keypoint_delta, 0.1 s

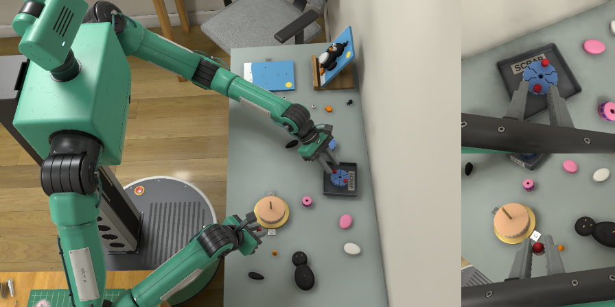R -73 1380 550, 51 75 42, 64 0 -77, 17. L 164 1462 795, 53 72 -45, -65 0 -76, 27. Base. Camera 1521, -10 86 51, 99 11 0

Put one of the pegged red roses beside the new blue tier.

R500500500511499487488499514 L508511493500501499500500499 B500500500
